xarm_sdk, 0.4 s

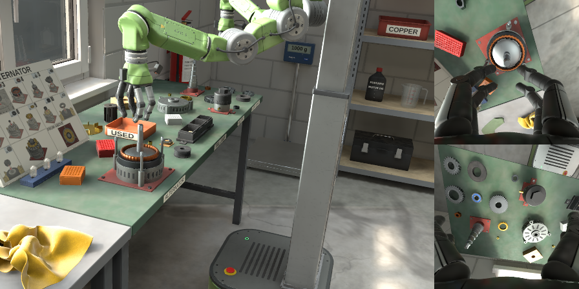R 399 -416 243, 0 0 -100, -23 97 0, 126, tips 18 -101 127, 18 102 129, -18 102 129, -18 -102 129. L 386 465 196, 0 0 -100, -89 46 1, 35, tips 19 26 146, 18 -26 147, -18 -26 146, -18 26 147. Base. Camera -200 1629 614, 26 -90 -36, -95 -31 8
right.set_servo_cartesian([399.2, -415.8, 242.7, -180.0, 0.1, -166.9])
right.set_gripper_position(850)
right.move_thumb(18.4, -101.1, 127.1)
right.move_index(18.4, 101.7, 129.2)
right.move_middle(-18.4, 101.7, 129.2)
right.move_ring(-18.4, -101.7, 129.2)
left.set_servo_cartesian([386.3, 464.8, 195.6, 179.7, 0.0, -117.2])
left.set_gripper_position(238)
left.move_thumb(18.6, 25.6, 146.5)
left.move_index(18.4, -25.7, 146.5)
left.move_middle(-18.4, -25.8, 146.4)
left.move_ring(-18.4, 25.9, 146.8)
base.move(0.0, 0.0, 0.0)

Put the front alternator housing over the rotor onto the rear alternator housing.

right.set_servo_cartesian([408.9, -403.6, 232.6, -180.0, 0.0, -165.5])
right.move_thumb(18.4, -89.8, 136.4)
right.move_index(18.4, 89.5, 136.4)
right.move_middle(-18.4, 89.5, 136.4)
right.move_ring(-18.4, -89.5, 136.4)
left.set_servo_cartesian([388.4, 454.5, 205.9, 180.2, -0.2, -113.4])
left.set_gripper_position(239)
left.move_thumb(18.6, 26.2, 146.5)
left.move_index(18.4, -26.3, 146.4)
left.move_middle(-18.4, -25.4, 146.5)
left.move_ring(-18.4, 25.8, 146.8)
base.move(0.0, -0.1, 0.0)
